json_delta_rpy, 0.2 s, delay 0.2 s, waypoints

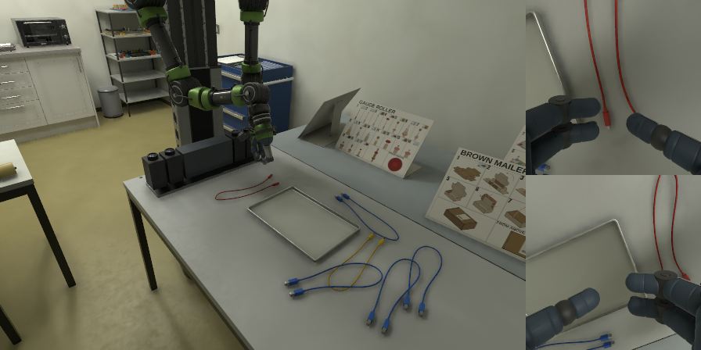R 584 17 956, -10 5 -99, -99 9 10, 22, tips 0 -20 129, 12 19 130, -12 19 130. L 375 109 828, 34 -7 -94, -92 17 -35, 22, tips 0 20 129, 12 -19 131, -12 -19 130. Base. Camera 1433 -453 1479, -75 42 -51, 47 88 3

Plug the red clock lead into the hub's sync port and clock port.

{"right": {"position": {"x": -42.0, "y": 53.4, "z": -84.7}, "rotation": {"roll": 1.0, "pitch": 1.0, "yaw": 4.5}, "thumb": {"thumb_x": 0.0, "thumb_y": -0.2, "thumb_z": 0.1}, "index": {"index_x": 0.0, "index_y": 0.1, "index_z": -0.1}, "middle": {"middle_x": 0.0, "middle_y": -0.8, "middle_z": 0.0}}, "left": {"position": {"x": -11.4, "y": 61.9, "z": -26.9}, "rotation": {"roll": 1.5, "pitch": 9.7, "yaw": 37.9}, "grip": 0.18, "thumb": {"thumb_x": 0.0, "thumb_y": -0.3, "thumb_z": 0.3}, "index": {"index_x": 0.0, "index_y": 0.1, "index_z": 0.1}, "middle": {"middle_x": 0.0, "middle_y": -0.6, "middle_z": 0.0}}, "base": {"forward": -0.6, "left": -0.2, "turn_left": 0.0}}
